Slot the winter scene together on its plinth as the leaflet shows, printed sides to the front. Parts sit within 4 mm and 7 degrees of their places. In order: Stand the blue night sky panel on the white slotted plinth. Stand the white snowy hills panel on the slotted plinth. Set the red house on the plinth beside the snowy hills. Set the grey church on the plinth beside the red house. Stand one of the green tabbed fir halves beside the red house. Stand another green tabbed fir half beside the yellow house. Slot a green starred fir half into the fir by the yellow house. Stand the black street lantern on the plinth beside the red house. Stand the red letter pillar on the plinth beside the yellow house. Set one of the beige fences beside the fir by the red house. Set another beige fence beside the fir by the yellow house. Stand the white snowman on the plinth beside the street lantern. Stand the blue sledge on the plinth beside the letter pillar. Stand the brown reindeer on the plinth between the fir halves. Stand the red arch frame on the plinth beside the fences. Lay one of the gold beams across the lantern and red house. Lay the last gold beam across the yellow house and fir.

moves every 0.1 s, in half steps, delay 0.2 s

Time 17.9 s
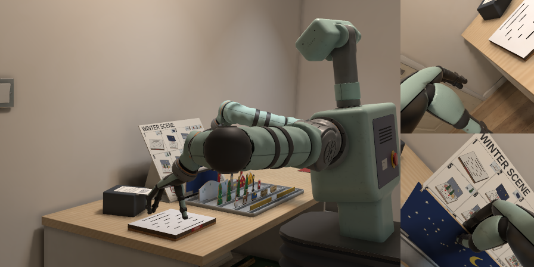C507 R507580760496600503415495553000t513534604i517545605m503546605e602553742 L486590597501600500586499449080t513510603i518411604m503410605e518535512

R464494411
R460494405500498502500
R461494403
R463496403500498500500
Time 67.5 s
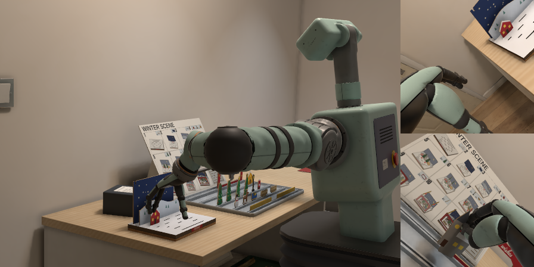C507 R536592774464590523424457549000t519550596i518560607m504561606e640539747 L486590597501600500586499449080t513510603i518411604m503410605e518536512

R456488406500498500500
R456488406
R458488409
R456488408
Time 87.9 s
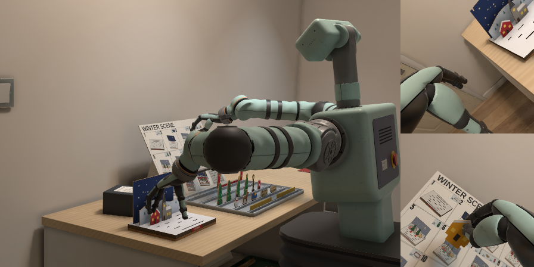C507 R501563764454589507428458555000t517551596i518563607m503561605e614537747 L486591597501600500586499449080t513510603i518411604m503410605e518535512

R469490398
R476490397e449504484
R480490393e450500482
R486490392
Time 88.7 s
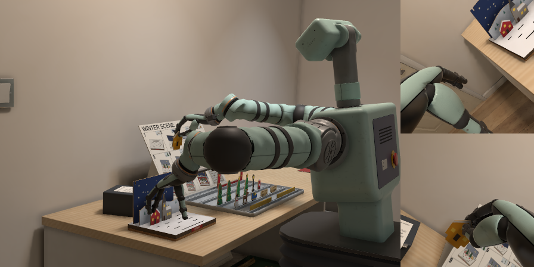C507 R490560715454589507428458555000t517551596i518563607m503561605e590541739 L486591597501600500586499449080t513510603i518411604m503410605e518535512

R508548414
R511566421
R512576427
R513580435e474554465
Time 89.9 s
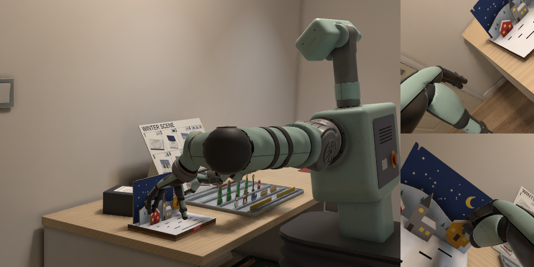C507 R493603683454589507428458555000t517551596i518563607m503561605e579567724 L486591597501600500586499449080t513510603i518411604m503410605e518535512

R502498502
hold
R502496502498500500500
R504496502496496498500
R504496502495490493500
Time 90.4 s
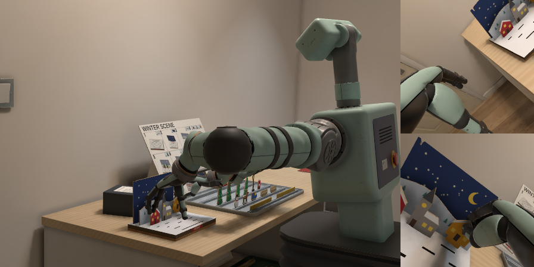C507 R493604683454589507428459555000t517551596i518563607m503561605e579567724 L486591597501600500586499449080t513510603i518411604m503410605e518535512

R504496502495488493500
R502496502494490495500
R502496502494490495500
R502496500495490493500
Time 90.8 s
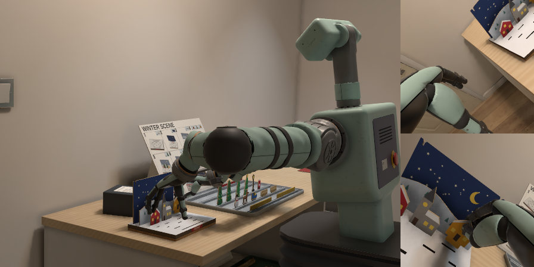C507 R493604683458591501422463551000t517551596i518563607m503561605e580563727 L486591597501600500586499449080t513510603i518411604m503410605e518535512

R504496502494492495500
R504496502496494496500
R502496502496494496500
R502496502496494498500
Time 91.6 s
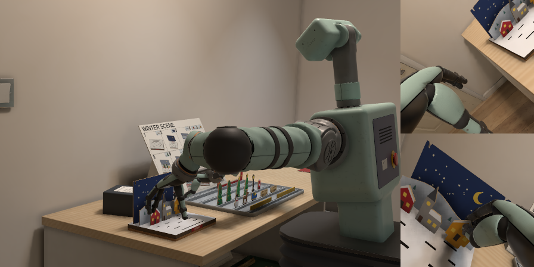C507 R493604684463593492416471545000t517551596i518563607m503561605e582560730 L486591597501600500586499449080t513510603i518411604m503410605e518535512

hold
R504498502
hold
R504498500
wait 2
R504498500
hold
R504500500
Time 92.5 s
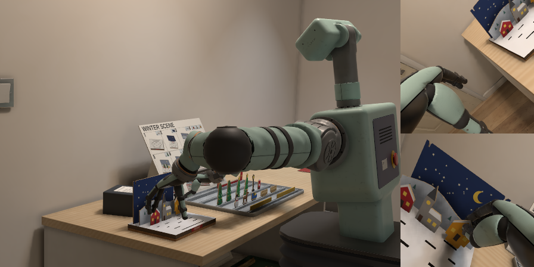C507 R494604684463593492416471546000t517551596i518563607m503561605e582560730 L486591597501600500586499449080t513510603i518411604m503410605e518535512

R502502500
R502502500
R502502500
R502502500
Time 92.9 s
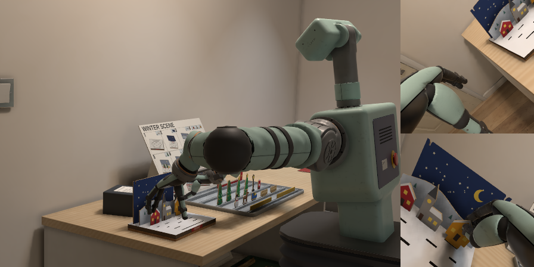C507 R494605684463593492416471545000t517551596i518563607m503561605e582561730 L486591597501600500586499449080t513510603i518411604m503410605e518535512

R504504500
hold
hold
hold
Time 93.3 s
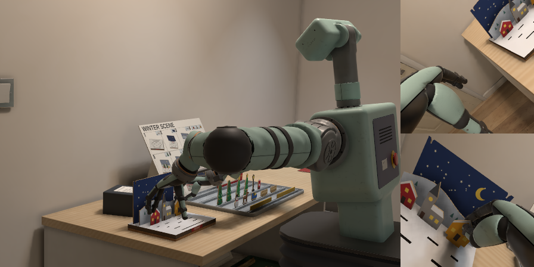C507 R494607684463593492416471545000t517551596i518563607m503561605e582561729 L486591597501600500586499449080t513510603i518411604m503410605e518535512

R502502502500500498500
R502508502498498498500
R502508500e498498500
R504506500
hold
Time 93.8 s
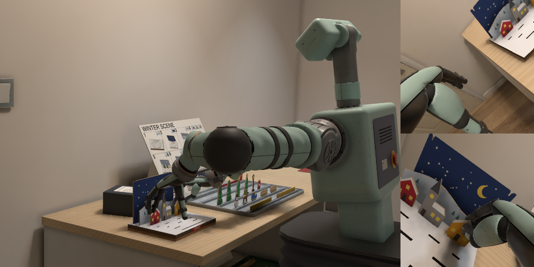C507 R494608684465593491415472545000t517551596i518563607m503561605e582561729 L486591597501600500586499449080t513510603i518411604m503410605e518535512

hold
R502498500
hold
Rt499494503i500502500m500502500
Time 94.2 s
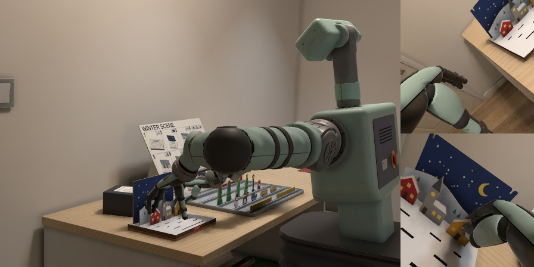C507 R494609684464593491415472545000t517552596i518563607m503561605e582561729 L486591597501600500586499449080t513510603i518411604m503410605e518535512

hold
Rt499494503i500503500m500502500
Rt499494503i500502500m500502500
Rm500502500
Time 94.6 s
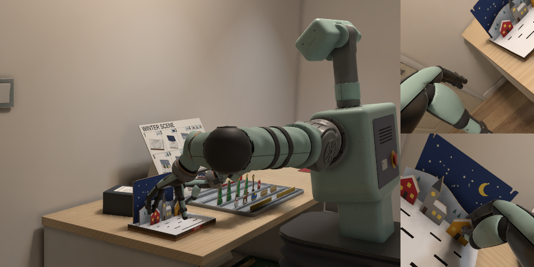C507 R494609684465593491415472545004t516547598i518564607m503563605e582562729 L486591597501600500586499449080t513510603i518411604m503410605e518535512

Ri500502500m500502500
Rt499497502m501502500
hold
Ri500502500m501502500
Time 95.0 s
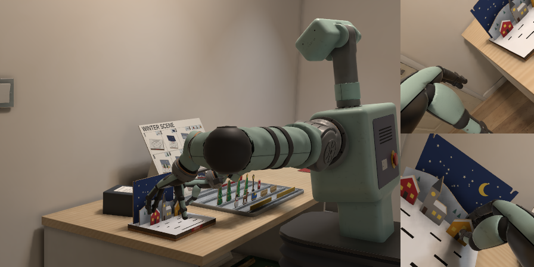C507 R494609684465593491415472545011t515542600i518567607m503565605e582562729 L486591597501600500586499449080t513510603i518411604m503410605e518535512

Rm500502500
Rm500502500
Ri500502500
Rm499502500
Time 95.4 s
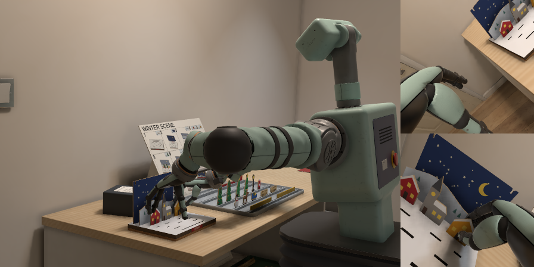C507 R494609684465593491415472545014t514540602i518569607m504566605e582562729 L486591597501600500586499449080t513510603i518411604m503410605e518535512

R502494502
R502476502m499503500
R504456502
R507444505m500501500
R515442514502502500500i500501500m501499500e506462517
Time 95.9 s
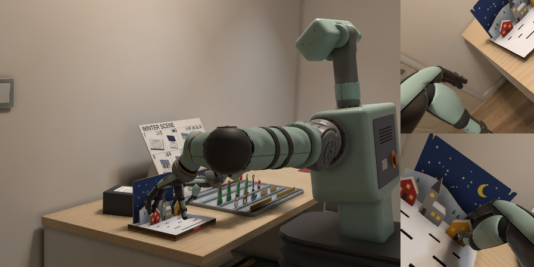C507 R494606684464593491415472545016t514540602i518570607m503568605e582559730 L486591597501600500586499449080t513510603i518411604m503410605e518535512

R528456535506504501500m501498500
R542472555508504499500
R553484568512506499500
R560492575514510500500e560482535
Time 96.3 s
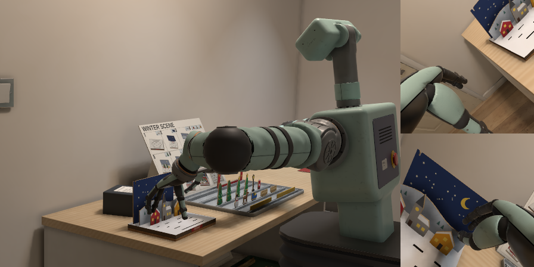C507 R498596690464593494416470546016t514540602i518571607m504567605e588552736 L486591597501600500586499449080t513510603i518411604m503410605e518535512

R563496580516512500500e563480533
R563496580518512500500e565480530
R563496580518510500500e570480526
R559494579518510502500e568480520
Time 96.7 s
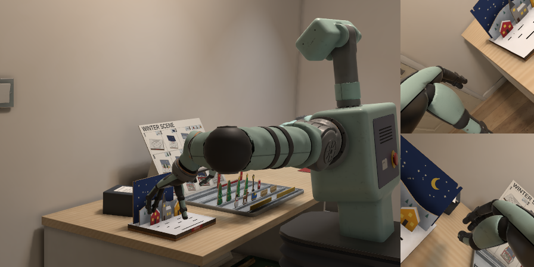C507 R511594707464593507419465548016t514540602i518571607m504567605e602548743 L486591597501600500586499449080t513510603i518411604m503410605e518535512

R554500571514508502500i500501500e563482515
R548502560510506499500e553484510
R534508540508504499500e536492506
R519514524
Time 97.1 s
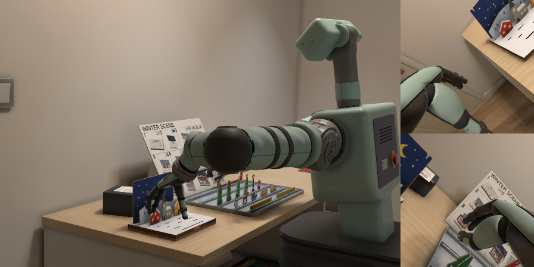C507 R523594723464591520423459549016t514540602i518571607m504567605e617544747 L486591597501600500586499449080t513510603i518411604m503410605e518536512

hold
R504500502
hold
hold
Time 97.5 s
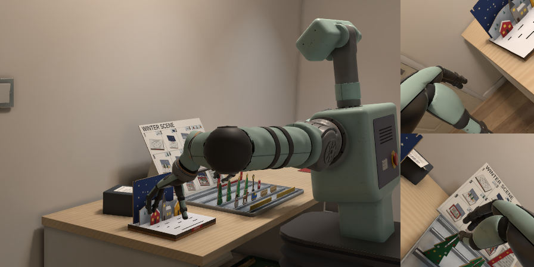C507 R527596728464591523423458548016t514540602i518572607m504567605e619544748 L486591597501600500586499449080t513510603i518411604m503410605e518536512

hold
hold
R500498498
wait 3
Rt501504498i500498500m500499500
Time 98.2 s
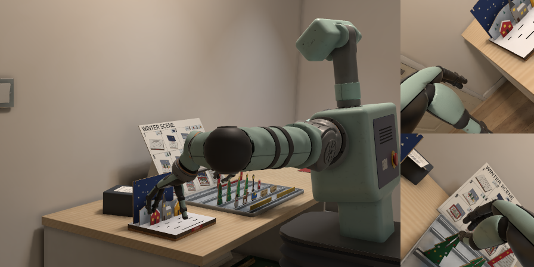C507 R527597728464591523423458548014t515542601i518571607m504566605e619544747 L486591597501600500586499449080t513510603i518411604m503410605e518536512

hold
hold
Rt500503499i500499500
Rt500502499
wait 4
R504500500
R506502501
R504504500
R502508498
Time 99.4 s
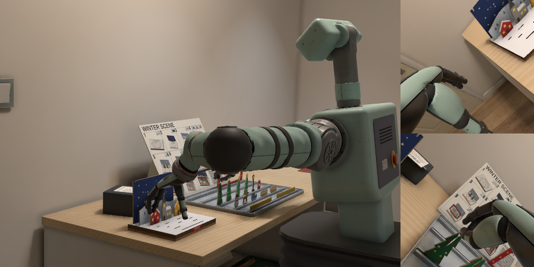C507 R527597728464591523423458548009t515546599i518570607m504566605e620544747 L486591597501600500586499449080t513510603i518411604m503410605e518536512

R502518498
R502526500
R502530500
R502528498
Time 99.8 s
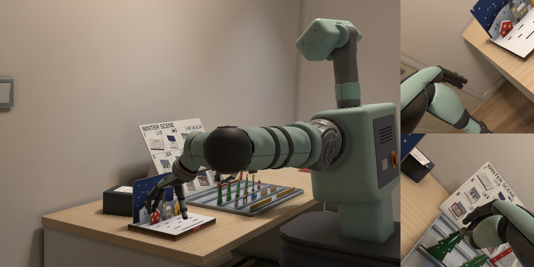C507 R527600728464591523423458549009t515546599i518570607m504566605e619547747 L486591597501600500586499449080t513510603i518411604m503410605e518536512

R502516500
hold
R502498498
hold
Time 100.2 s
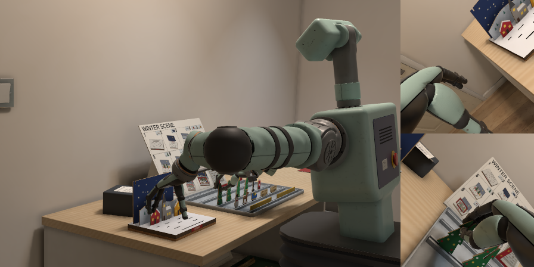C507 R527606728464591523423458548009t515546599i518570607m504566605e619550747 L486591597501600500586499449080t513510603i518411604m503410605e518535512

Rt501506497i500501500m500498501
Ri500496500m500498500
Rt501505497m500498500
Rt501503498m500497500
Rt501502498i500496500
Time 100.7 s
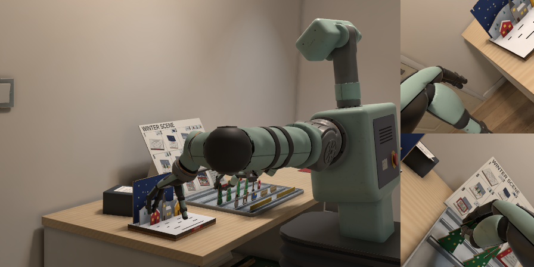C507 R527606728464591523423458548003t516550597i518568607m504564606e619550747 L486591597501600500586499449080t513510603i518411604m503410605e518536512

Rt501502498
Rt501502498
Rt501503498
Rt501504498
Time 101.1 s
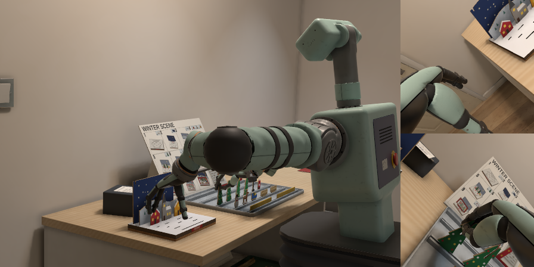C507 R527606728464591523423458548000t517552595i518565607m504562606e619550747 L486591597501600500586499449080t513510603i518411604m503410605e518536512

Rm500499499
Rt501503499
hold
hold
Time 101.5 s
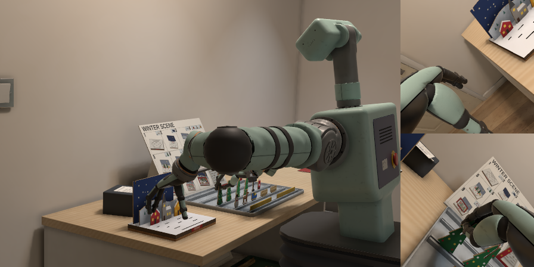C507 R527606728464591523423458548000t517553595i518565607m504562605e619550747 L486591597501600500586499449080t513510603i518411604m503410605e518536512

R502476500
R500454498e500472504
R497444492e494468503
R490444479t499498500e482478500
R475458457t499499500e458498495
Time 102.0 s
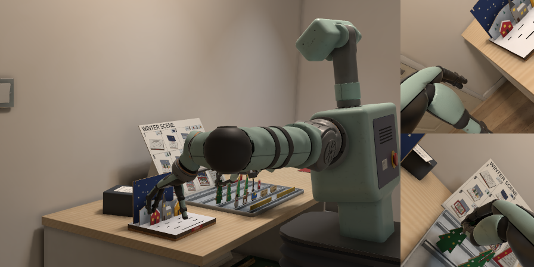C507 R527600728464591523423458548000t517554595i518564607m504562605e619545747 L486590597501600500586499449080t513510603i518411604m503410605e518536512

R461476435e431520486
R453488420t499498500e412534476
R450494412i500498500e403538465
R448496408t499498501e402538455
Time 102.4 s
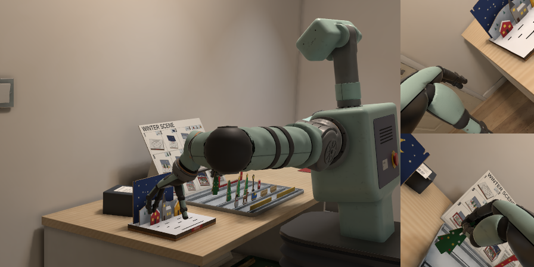C507 R520592717464591523423458549000t517553595i518564607m504561605e605548744 L486590597501600500586499449080t513510603i518411604m503410605e518536512

R448498408t500501500e407536447
R448498408e412532442
R448498410e417528434
R448498410t501501500i500499500e424524429
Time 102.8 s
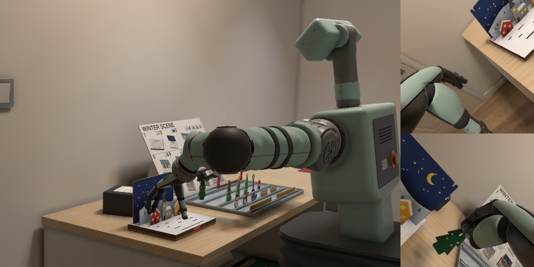C507 R508592697465591523423458549000t516551596i518562607m504561605e585556733 L486591597501600500586499449080t513510603i518411604m503410605e518535512

R450498410t502502500e428518425
R450502410i500498499e435514420
R449506414e443510419
R456510423i500498500e454506424
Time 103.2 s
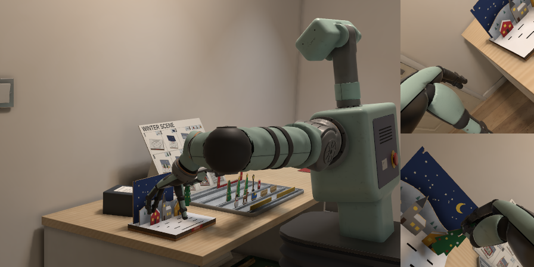C507 R496593677465591523423458549000t517552596i518562607m504561605e568561716 L486591597501600500586499449080t513510603i518411604m503410605e518535512

R465518438t499500499e467506436
R478522461t498499499
R490522481
R498514496
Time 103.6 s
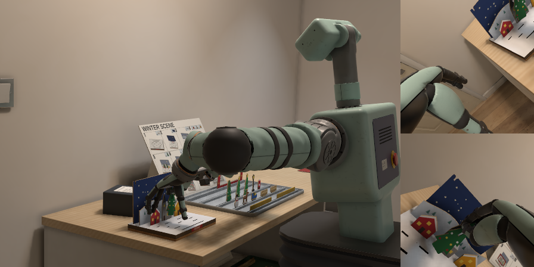C507 R486597661465591523423458549000t517552596i518562607m504561605e560562701 L486591597501600500586499449080t513510603i518411604m503410605e518536512

hold
hold
hold
hold
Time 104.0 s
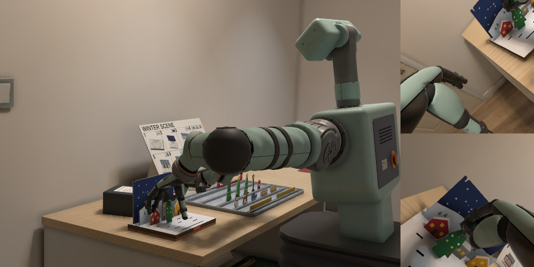C507 R485600659464591523423458548000t516551595i518561607m504561605e560563700 L486591597501600500586499449080t513510603i518411604m503410605e518536512

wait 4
R504498500506496503500
R504498500510494503500
R502498500512494503500
R502498498511494505500
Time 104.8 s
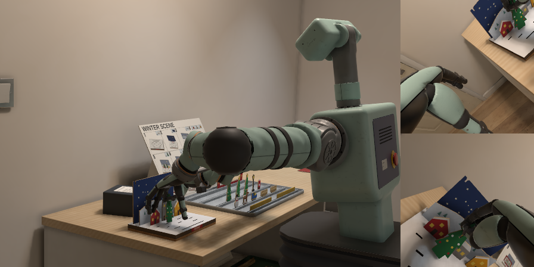C507 R485600659463590524423456547000t516551595i518561607m504561605e560563701 L486591597501600500586499449080t513510603i518411604m503410605e518536512

R502500498511494505500
R502498500510494503500
R502498500510494503500
R502498500509496505500
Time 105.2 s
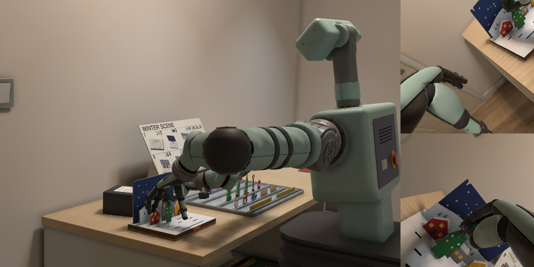C507 R485600659459586531423449538000t516551595i518561607m504561605e560562700 L486591597501600500586499449080t513510603i518411604m503410605e518536512

R502498500508496503500
R504498500506496503500
R504498500506498503500
R502498500506498503500
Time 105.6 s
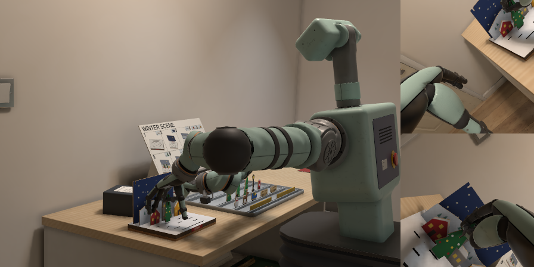C507 R485600659456583534423446532000t516551595i518561607m504561605e560562700 L486591597501600500586499449080t513510603i518411604m503410605e518536512

R502498500
hold
hold
R502498500502502502500
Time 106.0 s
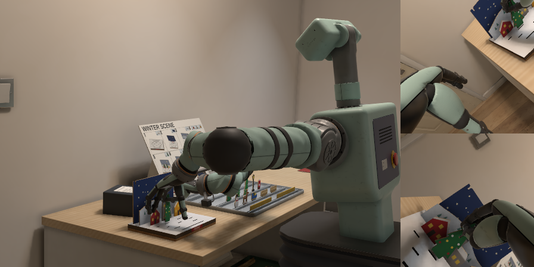C507 R485600659454581536423443529000t516551595i518561607m504561605e560562700 L486591597501600500586499449080t513510603i518411604m503410605e518536512

R502500498504502502500
R504502498e497496494
R504502500
R502500502
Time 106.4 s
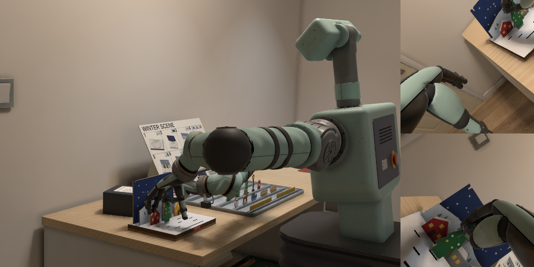C507 R485601659454580538424442529000t516551595i518561607m504561605e560562699 L486591597501600500586499449080t513510603i518411604m503410605e518536512

R502502500
R504502500
R504502500
hold
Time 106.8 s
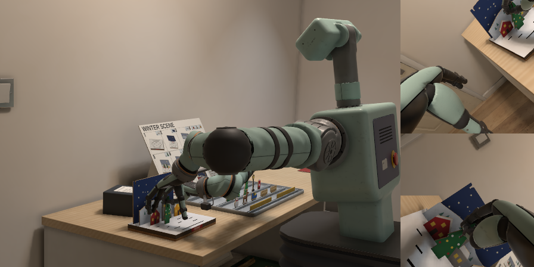C507 R485602659454580538424442529000t516551595i518561607m504561605e560563699 L486591597501600500586499449080t513510603i518411604m503410605e518536512

R502498500
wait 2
R504502502
R504508502498498500500
R502508500
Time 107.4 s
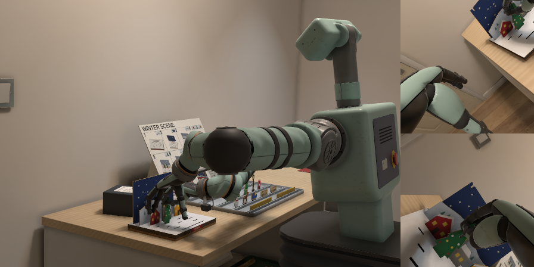C507 R485603659454580538424442529000t516551595i518561607m504561605e560563699 L486591597501600500586499449080t513510603i518411604m503410605e518536512

R502506500
hold
R504498500
hold
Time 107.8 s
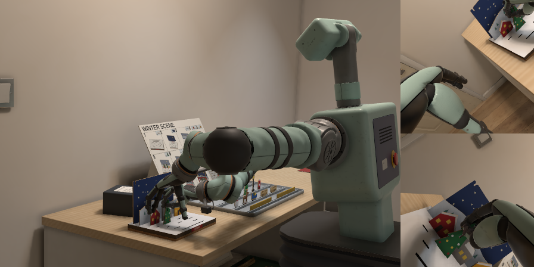C507 R485605659454580537423443529000t516551595i518561607m504561605e560564699 L486591597501600500586499449080t513510603i518411604m503410605e518536512

hold
Rt500494503i500503500m500503500
hold
Rt500494503i500503500
